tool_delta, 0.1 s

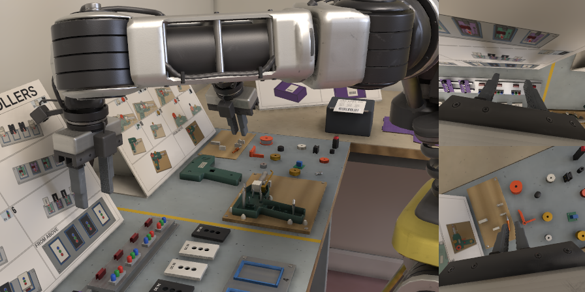R 46 427 1214, 20 90 38, 89 0 -45, 14. L -212 395 802, 0 100 0, 49 0 87, 52. Base. Camera 495, 0 36 93, 100 1 0

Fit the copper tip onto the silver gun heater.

R507488527499508502500 L500500500 B500500500
